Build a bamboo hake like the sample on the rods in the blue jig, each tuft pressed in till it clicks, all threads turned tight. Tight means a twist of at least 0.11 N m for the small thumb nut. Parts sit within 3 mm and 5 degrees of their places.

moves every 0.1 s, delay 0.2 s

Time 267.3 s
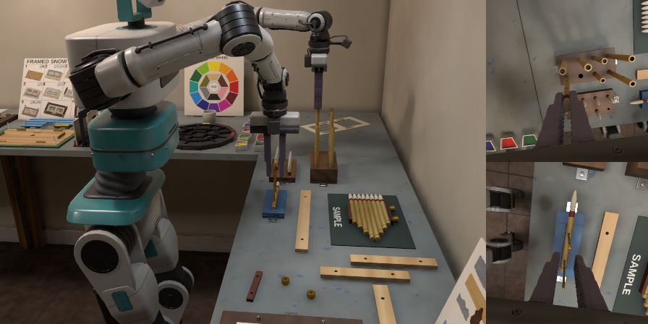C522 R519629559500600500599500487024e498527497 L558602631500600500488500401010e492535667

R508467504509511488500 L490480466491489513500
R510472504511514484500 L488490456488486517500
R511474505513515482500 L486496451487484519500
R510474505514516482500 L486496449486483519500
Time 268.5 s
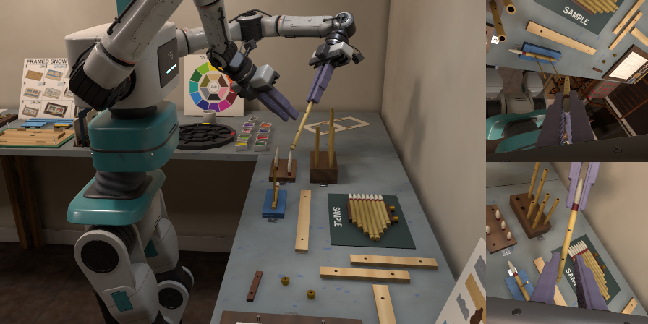C522 R532592564568569525561467428024e476495492 L546586578459569440556467424010e505542648

R514512505500500499500e512512507
R508508503e507508503
R504504501e503504501
R501501500
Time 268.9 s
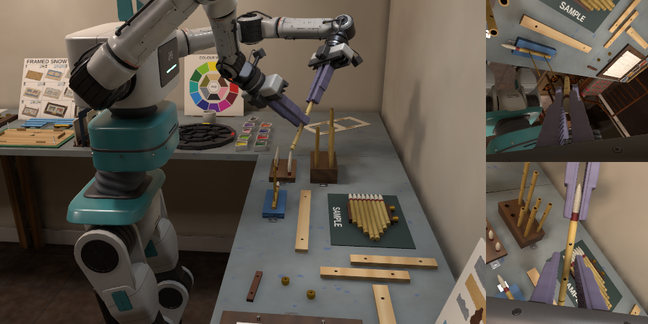C522 R540598567570567525558466426024e483501496 L546586577459567438558466426010e505543649

hold
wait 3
R499499500
hold
hold
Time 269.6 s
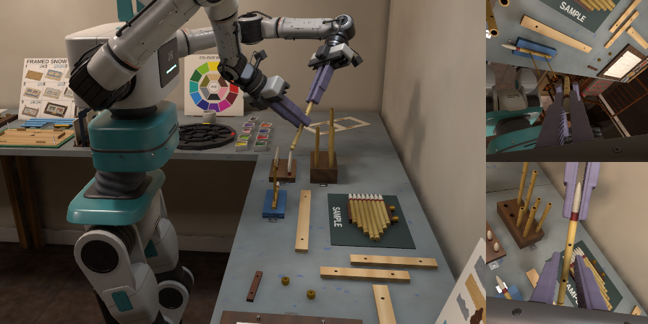C522 R540598567570567525558466426024e484502496 L546586577459567438558467426010e505543649

hold
R500500500500500500476
hold
hold
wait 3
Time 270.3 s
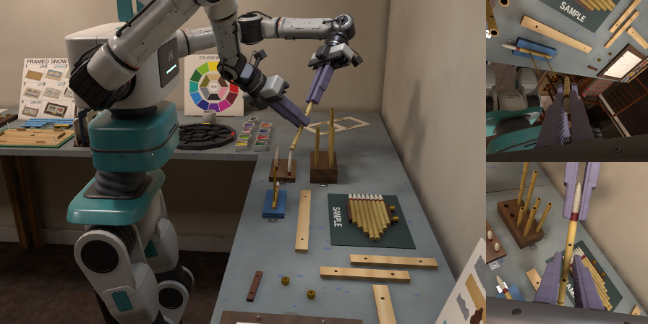C522 R540598567570567525558466426011e483502496 L546586577459567438558467426010e505543649

hold
hold
L500500500500500500514
hold
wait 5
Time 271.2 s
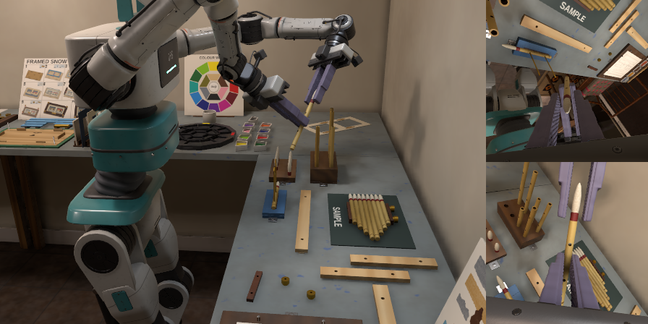C522 R540598567570567525558466426011e483502496 L546586577459567438558467426024e505543649

hold
R498503497 L503495504
R495507494500500501500 L506491510
R492511492499498503500 L507492516502502497500
R490514491496496505500 L505499520504505494500
R487515492493492509500e492491502 L498515521507509490500
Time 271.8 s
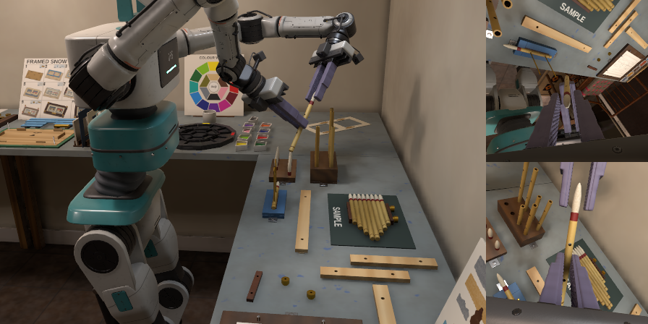C522 R539599565570567525558467426011e484502495 L547584579459567438558467426024e505542648

R486514495490489513500e490488503 L491531521511513486500
R486512497489487515500e493491502 L487538519512514484500
R486511498489487516500e497495503 L487540517512514484500
R486510499489486516500e508510493 L486542517512514484500
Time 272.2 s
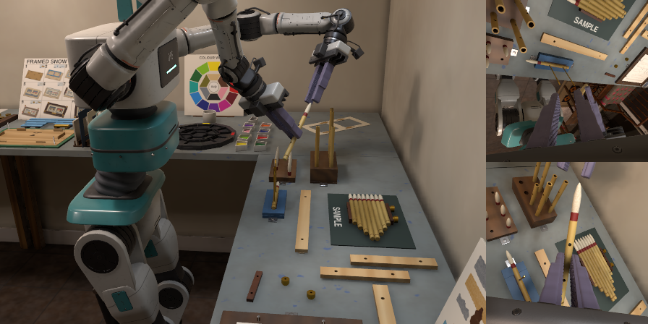C522 R534606562558578524570468437011e482500494 L546590588462579452542468415024e503540651

R485511499488485517500e518525484 L486543518512515483500
R484511497488485518500e521529488 L486543518513516482500
R483510496488485518500e519527498 L486543517513515483500
R484511497488485516500 L487543516511513485500
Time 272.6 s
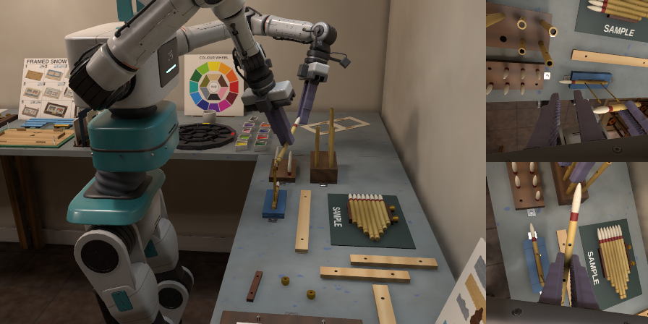C522 R528610561533593518588477458011e485504491 L540609596476594476515479403024e498540660

R486512497489486515500 L489544513509511487500
R490513498492490511500 L493546509506508491500e502510499
R494514498495494507500 L497547504504504496500
R497513499498497503500 L499542502502502498500
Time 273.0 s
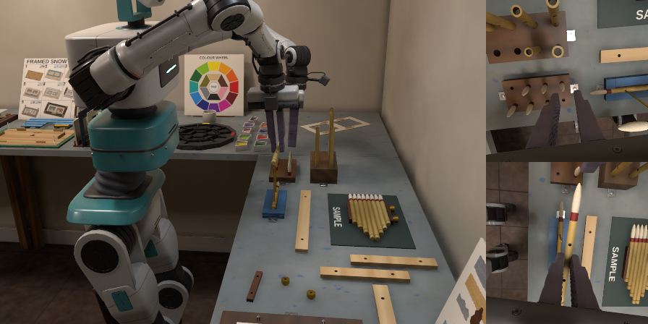C522 R521615559506600505598495482011e493515493 L534628602496600496492496400024e495542665

R499509499 L500535501
R500505500 L500524500
L500514500
L500506500
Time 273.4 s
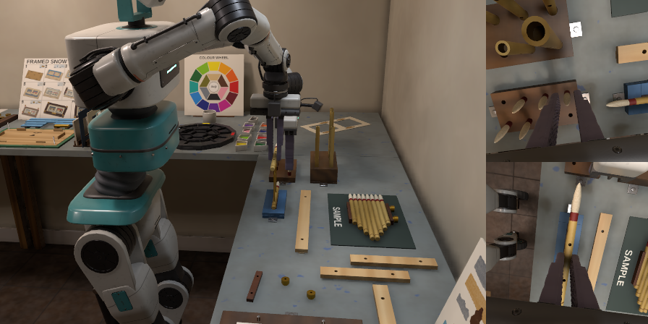C522 R519620559499600500599501487011e495520496 L533647604500600500487500401024e498548662

hold
hold
R500501500 L500500500500500500476
R500502500
R500504500
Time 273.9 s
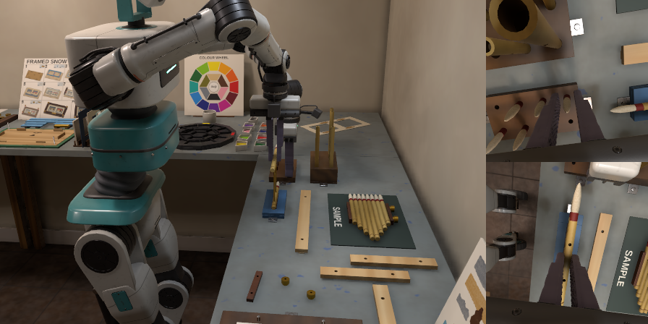C522 R519621559499600500599501487011e495520496 L533651604500600500487500401024e498550662

R500507500
R500509500
R499509500
R500507500
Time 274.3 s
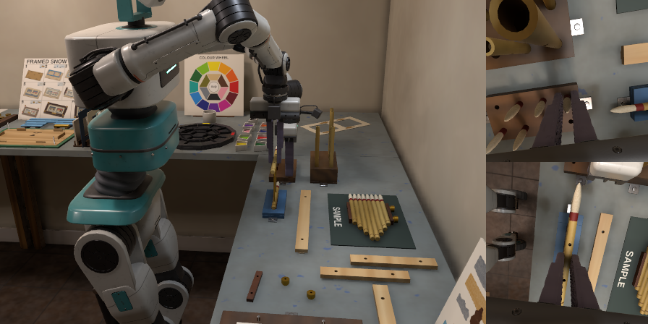C522 R519623559499600500599501487011e495521496 L533651604500600500487500401010e498551662

R500506500
hold
R500501500
hold
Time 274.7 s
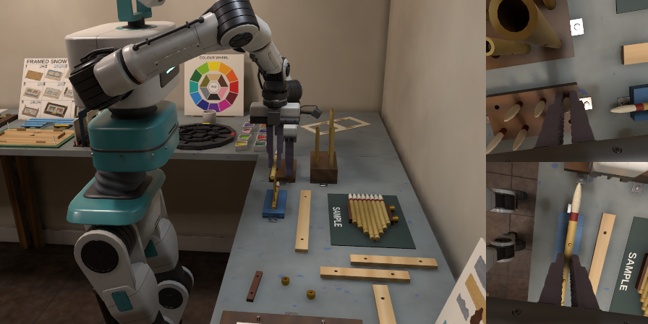C522 R519626559499600500599501487011e496523497 L533651604500600500487500401010e498551661

hold
R500508500 L500496500
R500518500 L500491500
R500528500 L502481500
R501535500 L504472499
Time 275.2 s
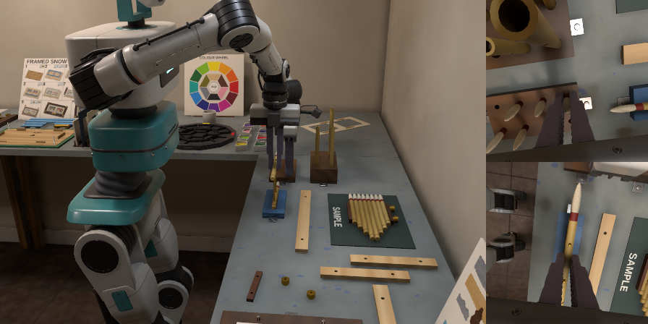C522 R519628559499600500599501487011e497524497 L533650604500600500487500401010e498550662

R500536500 L507462498
R500531500 L511456498e497479501
R500521500 L514454498e499478497
R500511500 L515453497e500481495
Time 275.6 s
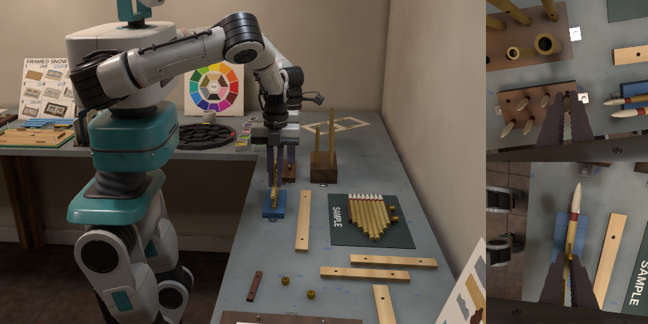C522 R519642559499600500599501487011e499532500 L535638603501600500487500401010e497545663

R500504500 L515453497e500482494
R500501500 L516455498e501481491
L519460497
L522467496
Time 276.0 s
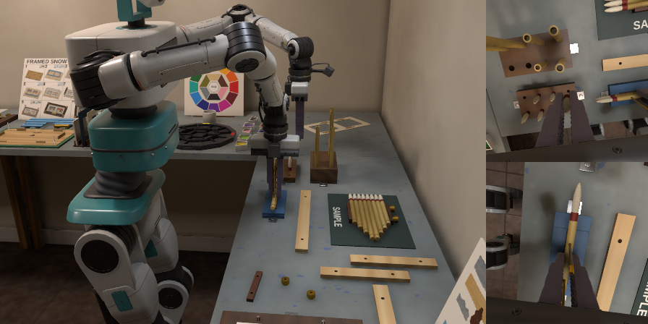C522 R519648559499600500599501487011e500536502 L542617602500600500487500401010e497536661

L523483497
L520496497
L513505498
L506506499
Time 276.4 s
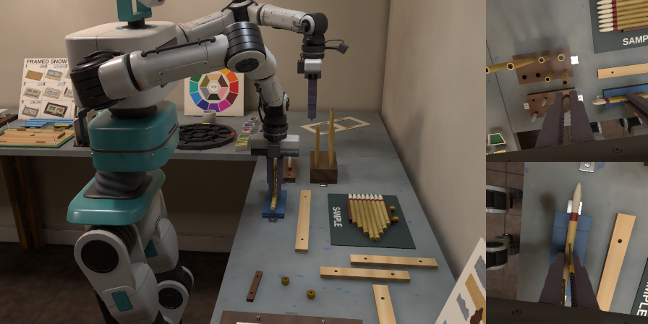C522 R519648559499600500599501487011e500536502 L551603601500600500487500401010e499531655

L502504500
hold
hold
R500500500500500500513 L499504501
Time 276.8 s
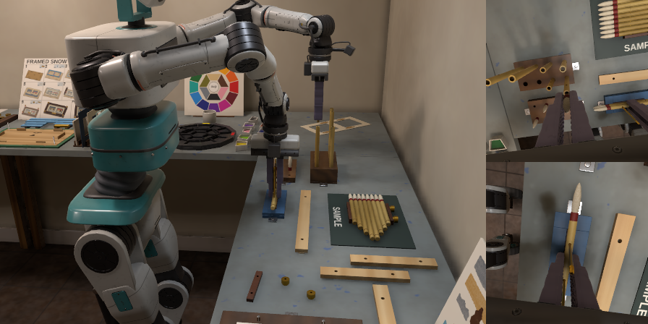C522 R519648559499600500599501487011e500536502 L554605601500600500487500401010e501532653

L499507501
L500509501
L500509500
L500510500
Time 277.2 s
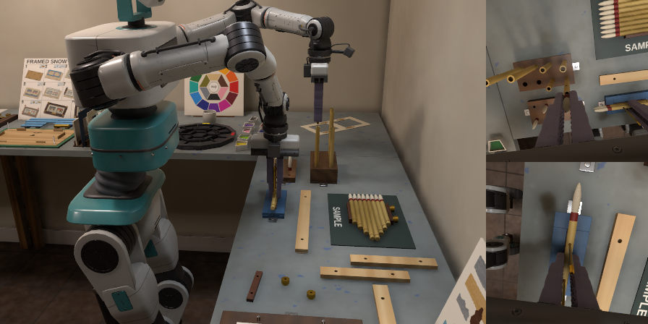C522 R519648559499600500599501487011e500536502 L554607601500600500487500401010e501533653

L500510500
L500509500
L499511501
L499511501500500501500
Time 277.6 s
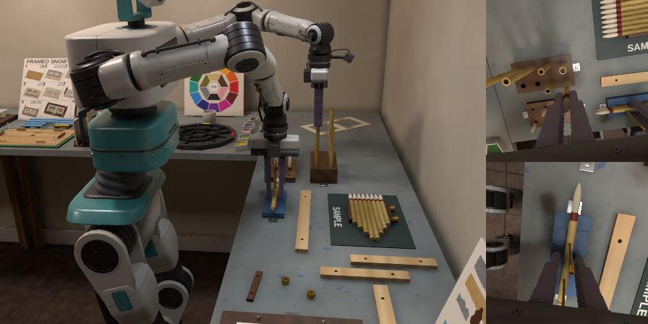C522 R519648559499600500599501487024e500536502 L554610601501600500487500401010e501535654

hold
hold
hold
hold
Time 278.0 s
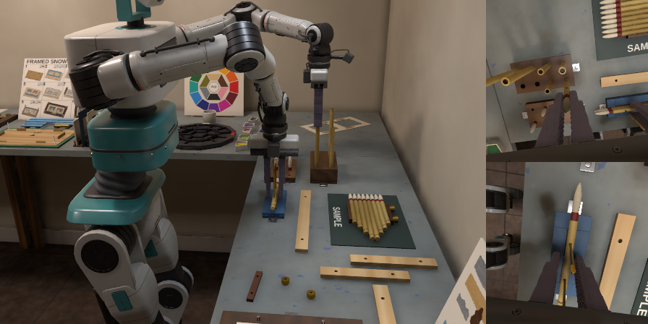C522 R519648559499600500599501487024e500536502 L554610601501600500487500401010e501535654

R502501500
hold
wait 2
R501492500 L500502501
R501482500 L500493501
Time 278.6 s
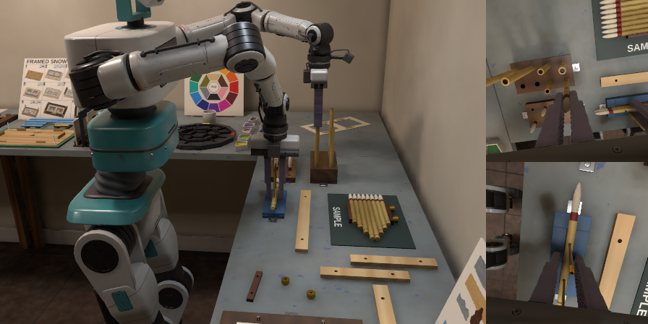C522 R519648559499600500599501487024e500536502 L554610601501600500487500401010e501535654

R501469500e495479496 L500481500
R500458500e492472494 L500470499
R500451501 L499465499
R500451501501502499500 L500464498499499501500
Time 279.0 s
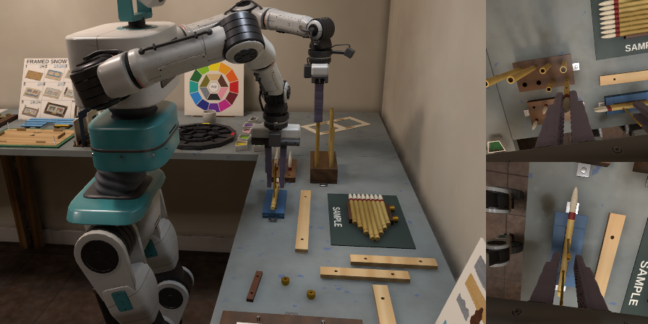C522 R520638559500600500599501487024e499531500 L554605601500600500487500401010e501534654

R502457502504505495500 L498468494496496505500
R506464502506508490500 L495475490494492509500e502491489
R509470503509512486500 L493486485491488514500e505499488
R510473504512515484500 L491495481488486517500
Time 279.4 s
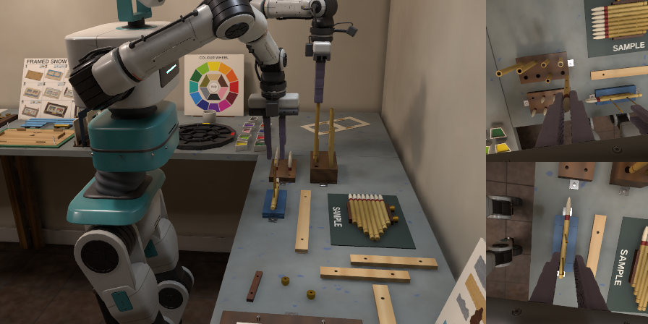C522 R520618560506600505598495482024e494518495 L554590599495600495492495400010e500528652

R510475505513515483500 L491500478487484518500
R510475505513516482500 L491499478487484518500
R510474504513516482500 L491499478486484519500
R509474503513516483500e478479506 L492498478486484518500
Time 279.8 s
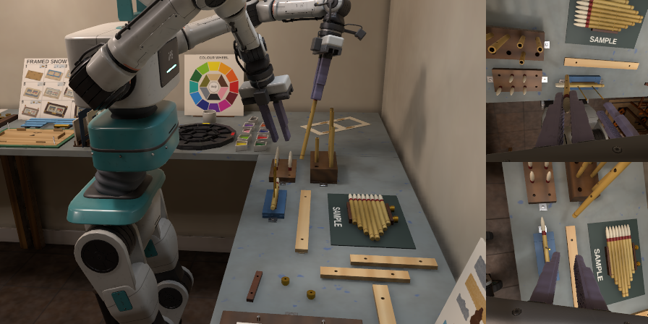C522 R525606562533593519588477459024e484503490 L550587590474593474518478404010e503531647

R510475503512515483500e491493498 L493498479487484518500
R512478503512514484500e500500499 L495498480488485516500
R516487505510511487500e508506504 L496498485491489512500
R519499506507508491500e514513508 L497498491494493508500
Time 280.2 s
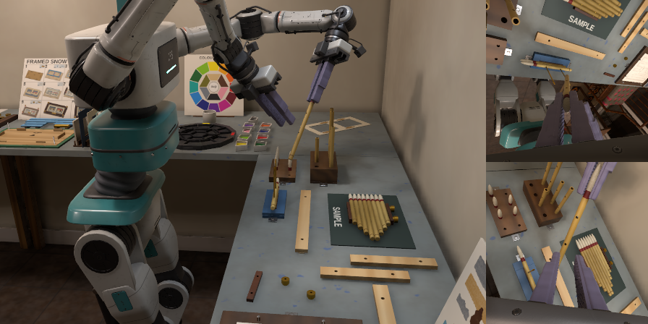C522 R529594563560576525568467435024e475493492 L547586580461575447548468418010e505539647

R520510506e517516509 L499499496497497504500
R519515506501501498500e516516508 L500500499
R514513504
R508508502
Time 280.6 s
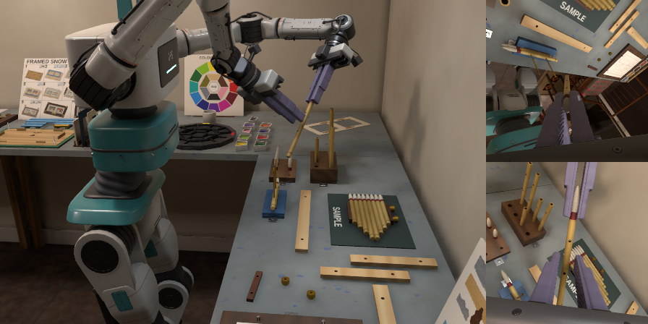C522 R537595566570567525558467426024e480497495 L546586577459567438558467426010e505543649

L500500500
R500501500
hold
hold
R500500500
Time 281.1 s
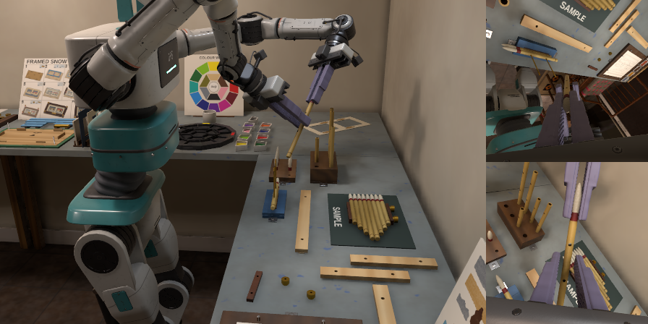C522 R540598567571566525558466426024e483501496 L546586577459567438558467425010e505544648

hold
hold
hold
R499500500500500500476
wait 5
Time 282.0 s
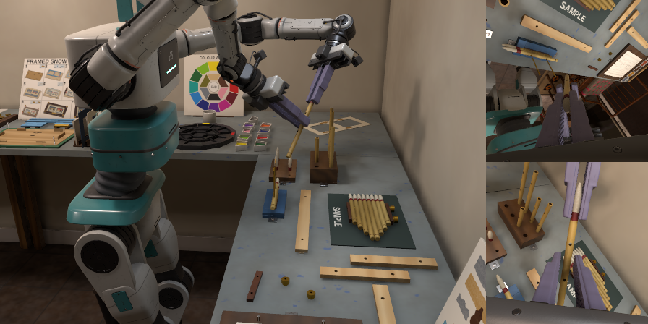C522 R540598567571566525558466426011e483501496 L546586577459567438558467425010e505544648

hold
hold
L500500500500500500514
hold
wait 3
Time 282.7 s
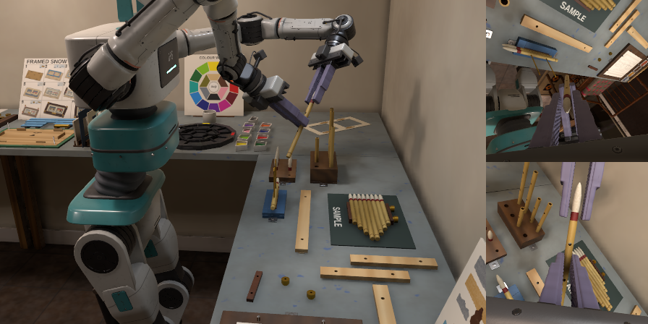C522 R540598567570566525558466426011e483501496 L546586577459567438558467425024e505544648

hold
R498502498 L503495504
R496506495500500501500 L506491510
R493511491499498503500 L508492519502502497500
R490514490496496505500 L506499527504505494500
